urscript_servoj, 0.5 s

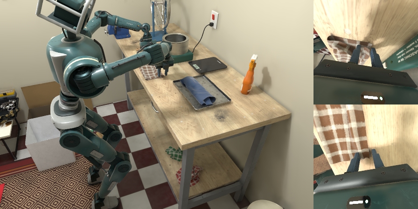R joints 102 0 -116 68 -61 59 -31, 510 81 901, 1 24 -97, 100 -1 1, 36. L joints 101 58 -115 81 -58 68 -76, 507 310 902, 0 -41 -91, 100 0 0, 30. Torso joints 361. Base. Camera 44 -1119 1647, 26 75 -61, 94 -34 -1
servoj([1.7797, 0.0031, -2.0233, 1.1861, -1.0631, 1.0310, -0.5433]) # right
rq_move(172) # right
servoj([1.7650, 1.0110, -2.0034, 1.4216, -1.0044, 1.1954, -1.3265]) # left
rq_move(186) # left
set_torso([0.361])
set_base([0.000, 0.000, 0.0000])

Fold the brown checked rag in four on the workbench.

servoj([1.7730, -0.0036, -2.0195, 1.1595, -1.0600, 1.0418, -0.5592]) # right
servoj([1.7607, 1.0001, -1.9985, 1.3998, -0.9986, 1.2027, -1.3357]) # left
